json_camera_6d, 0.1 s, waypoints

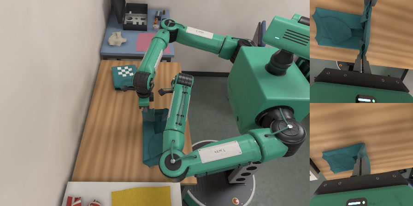R -47 30 1065, 4 62 78, 0 -78 62, 3. L 98 33 1077, -14 61 78, 1 -79 62, 5. Base. Camera 999, 5 -65 -76
{"right": {"position": [-0.047, 0.030, 1.065], "rotation": [-0.999, 0.024, 0.027, -0.003, -0.785, 0.620], "gripper": 0.003}, "left": {"position": [0.098, 0.033, 1.077], "rotation": [-0.990, -0.093, -0.106, 0.008, -0.786, 0.618], "gripper": 0.005}, "base": [0.000, 0.000, 0.000]}

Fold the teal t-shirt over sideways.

{"right": {"position": [-0.047, 0.036, 1.060], "rotation": [-0.999, 0.024, 0.024, -0.004, -0.788, 0.616], "gripper": 0.000}, "left": {"position": [0.098, 0.040, 1.072], "rotation": [-0.990, -0.093, -0.106, 0.007, -0.787, 0.617], "gripper": 0.007}, "base": [0.000, 0.040, 0.000]}
